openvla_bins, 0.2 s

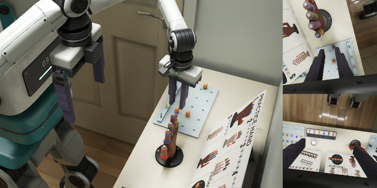R -130 5 873, 1 71 70, 40 -65 65, 128. L 121 29 1265, 0 71 70, -84 -38 39, 27. Base. Camera 1094, -1 -71 -70

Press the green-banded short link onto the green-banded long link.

128 128 128 128 128 128 255 132 142 162 128 137 137 54 128 128 128
